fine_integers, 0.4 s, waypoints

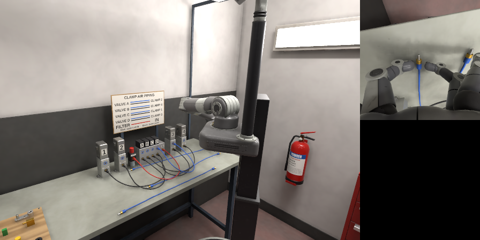R 225 -568 13, -2 16 -99, -72 69 12, 23, tips 0 -25 159, 30 125 157, 0 21 160, -30 124 157. Base. Camera -36 1106 720, 29 -92 -27, -95 -30 2
22475,-56818,1317,-12025,28442,2334,2254,0,-2514,15906,3035,12450,15700,0,2070,16000,-3034,12421,15717,0,0,0

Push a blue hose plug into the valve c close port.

23160,-56181,1825,-13388,30199,983,2094,0,-2381,15784,3034,12462,15688,0,2097,15983,-3034,12432,15706,13,0,-1
